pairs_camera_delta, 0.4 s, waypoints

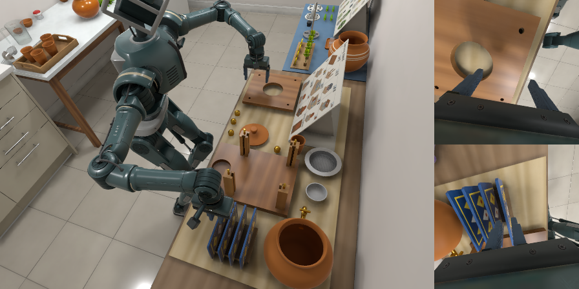R -2 227 839, 10 62 77, -93 -21 29, 20. L 198 -332 1367, 10 63 77, -93 -21 29, 96. Base. Camera 955, -9 -62 -78

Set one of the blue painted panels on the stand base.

R: position x=+5 y=+31 z=+37 | L: position x=+0 y=+0 z=+0 | base forward=+0 left=+0 turn_left=+0.0
